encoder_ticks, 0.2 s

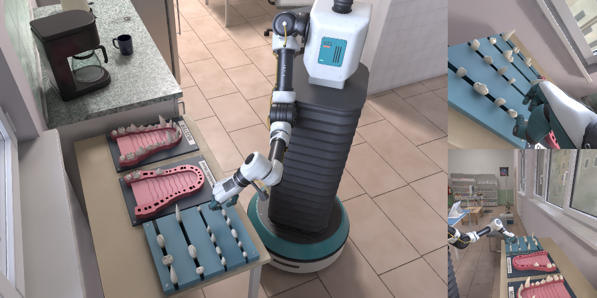R joints 31 -10 62 -47 -75 54, 576 -244 31, -9 -16 -98, 67 -74 6, 13, tips 18 27 107, 17 67 108, 6 44 74, -10 40 66, -21 39 59. Torso joints 400. Base. Camera 1384 38 1145, -68 -23 -69, -32 95 0
2404,1938,2748,1519,1191,2659,13,18,27,107,17,67,108,6,44,74,-10,40,66,-21,39,59,400,0,0,2048

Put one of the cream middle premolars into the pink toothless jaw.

2406,1936,2736,1515,1196,2669,13,18,28,107,17,66,108,6,44,74,-10,40,66,-21,39,59,400,0,0,2048
